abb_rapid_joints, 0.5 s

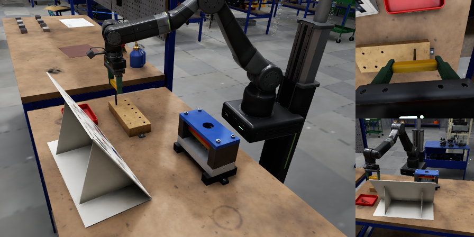R joints 7 51 53 0 76 -16, 691 -141 127, 0 0 -100, 15 -99 0, 84. Torso joints 457. Base. Camera 881 934 624, -35 -78 -51, -93 37 6
MoveAbsJ [6.8,51.2,52.5,0.1,76.4,-15.6], vmax, fine, tool0;
g_MoveTo 84.2;
Set_torso [457.0];
Set_base [0.0,0.0,0.0];

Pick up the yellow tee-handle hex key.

MoveAbsJ [6.9,49.3,49.4,0.1,81.4,-15.6], vmax, fine, tool0;
g_MoveTo 70.0;
Set_base [-0.1,0.2,0.0];
